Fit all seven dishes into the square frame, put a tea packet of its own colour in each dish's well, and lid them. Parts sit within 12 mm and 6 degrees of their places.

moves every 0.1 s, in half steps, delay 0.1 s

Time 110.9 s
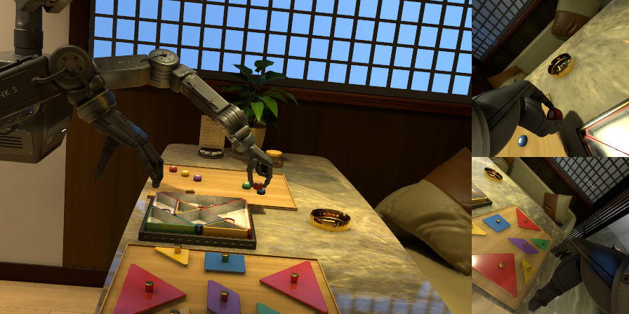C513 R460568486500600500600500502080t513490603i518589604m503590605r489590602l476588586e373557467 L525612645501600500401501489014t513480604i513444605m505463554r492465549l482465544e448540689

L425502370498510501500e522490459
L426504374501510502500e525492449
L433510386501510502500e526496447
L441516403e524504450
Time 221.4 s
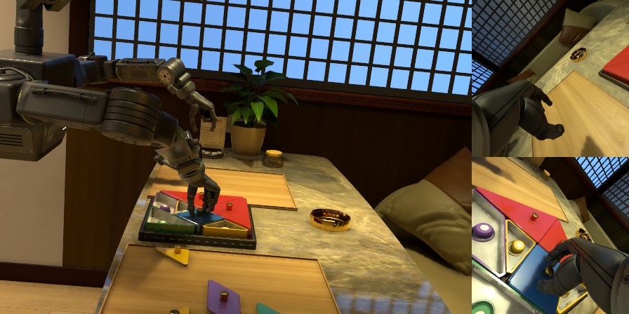C513 R489619597499600501568500574040t513510604i520563605m505563605r491534552l482533547e456547511 L483584692510599500401510498025t512487604i513434605m505463562r492466555l482467550e388550725

Rt500504500i500501500r500500502
Rt500506500m500502500
R497496499t500504500l501500501
R497490499m500501501r500500501
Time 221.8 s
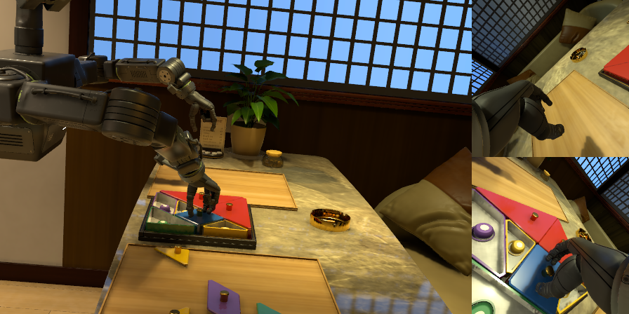C513 R489619597499600501568500574040t513513604i520564605m505566605r491533554l481534549e456547511 L483584692510599500401510498025t512487604i513434605m505463562r492466555l482467550e388550725

R497478499m500500501
R499462494m500499500l500499501
R498444485
R497438457
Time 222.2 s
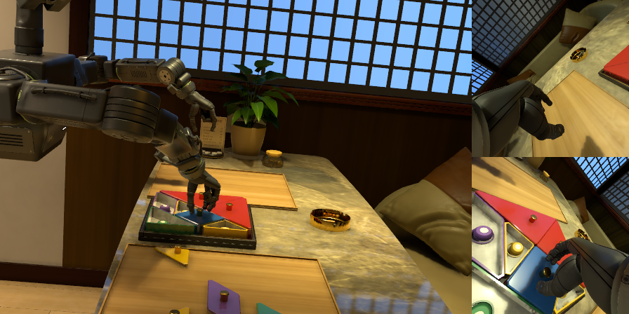C513 R489615597499600501568500574039t513514604i520564605m505566605r491533555l482533550e455544510 L483584692510599500401510498025t512487604i513434605m505463562r492466555l482467550e388550725

R495446419m500499500
R493464380e436470406
R493480354e418482393
R492492341e406492391
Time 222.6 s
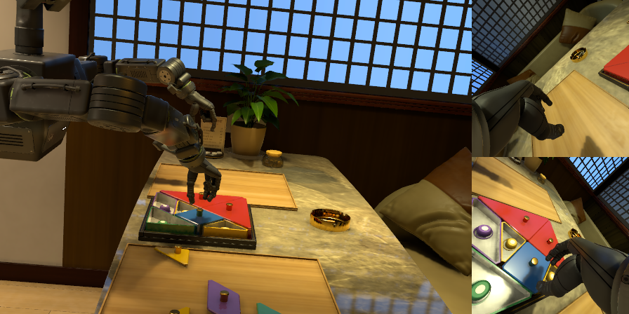C513 R488607583500600501568499574038t513514604i520564605m505565605r491533555l482533550e446539496 L483584692510599500401510498025t512487604i513434605m505463562r492466555l482467550e388550725

R493496334
R491500332497500499500
R491500332
R493500334
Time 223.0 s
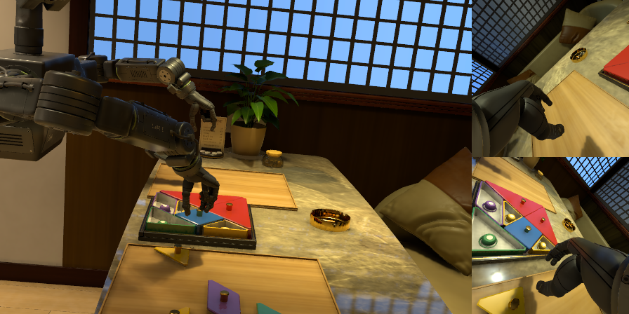C513 R488606556500600501568499574038t513514604i520564605m505564605r491533555l482533550e427541479 L483584692510599500401510498025t512487604i513434605m505463562r492466555l482467550e388550725

R493500334498502501500
R491502332
R491502332
R491500332
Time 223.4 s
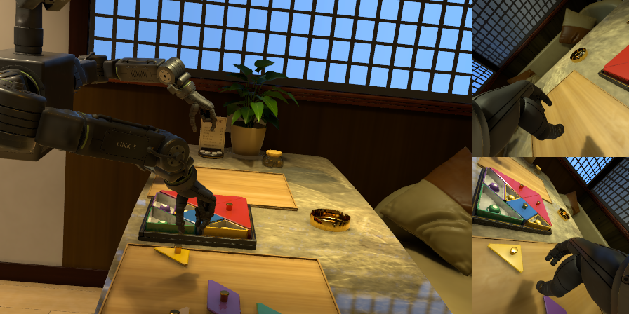C513 R487606528500600501568500573038t513514604i520564605m505564605r491533555l482533550e410546470 L483584692510599500401510498025t512487604i513434605m505463562r492466555l482467550e388550725

R491500332
R491504332
R491508332
R493522350
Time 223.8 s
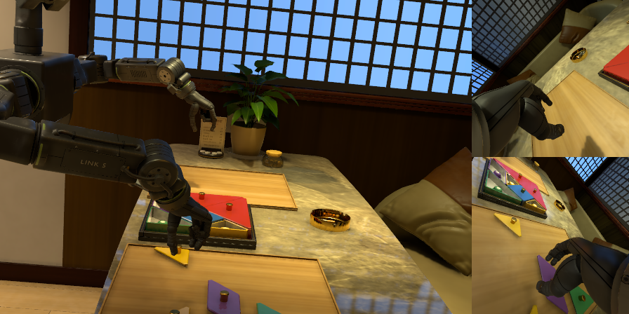C513 R486606500500600501568500573038t513514604i520564605m505564605r491533555l482533550e400550467 L483584692510599500401510498025t512487604i513434605m505463562r492466555l482467550e388550725

R494544379
R496560420
R497568457
R499560482
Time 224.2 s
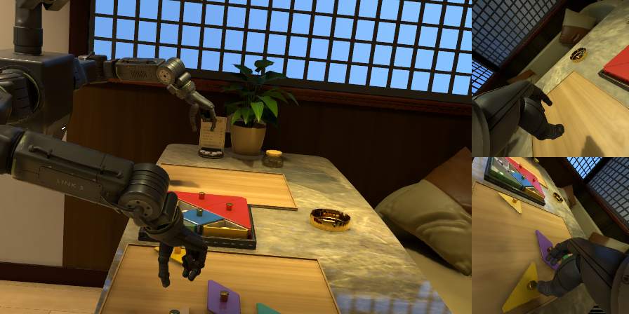C513 R486613481500600501568500573038t513514604i520564605m505564605r491533555l482533550e401551467 L483583692510599500401510498025t512487604i513434605m505463562r492466555l482467550e388550725

R497544495
R499526498
R497512499
hold
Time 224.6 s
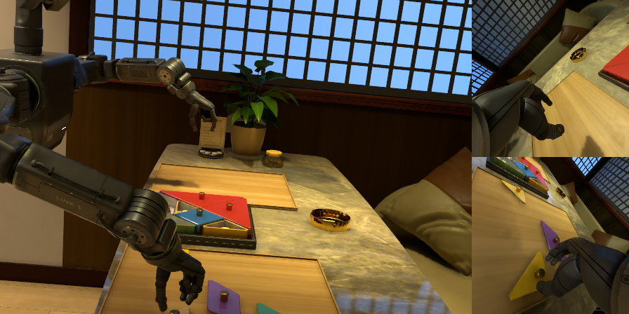C513 R485621480500600500568500573038t513514604i520564605m505564605r491533555l482533550e403552468 L483584692510599500401510498025t512487604i513434605m505463562r492466555l482467550e388550725

hold
hold
R498508501499502498500t500502500i500497500m500497500
R498516501t500504500i500495500m500495500
R497524502i500495500m500495500
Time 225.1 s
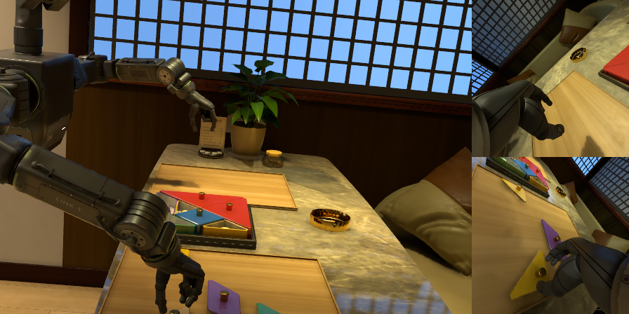C513 R485622480500600500569500573035t513515604i520563605m505563605r491533555l482533550e403552468 L483584692510599500401510498025t512487604i513434605m505463562r492466555l482467550e388550725

R499526503t500504500i500495500m500495500
R498522501i500495500m500495500
R498516501t499503500i500495500m500495500
R498508501t499503500i500495500m500495500
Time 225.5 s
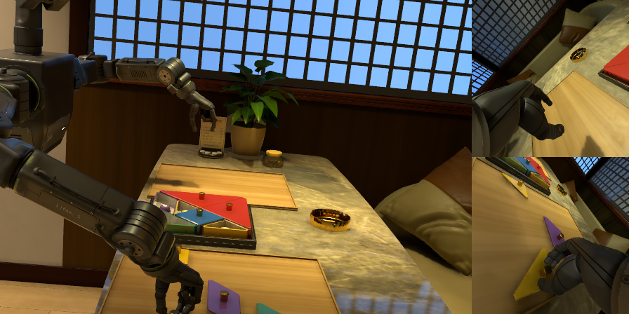C513 R485626480500600500569500573025t513519604i520556605m505556605r491533555l482533550e404553468 L483584692510599500401510498025t512487604i513434605m505463562r492466555l482467550e388550725

Rt500503500i500495500m500495500
Rt500504500i500495500m500495500
Rt500504500i500495500m500495500
Rt500504500i500496500
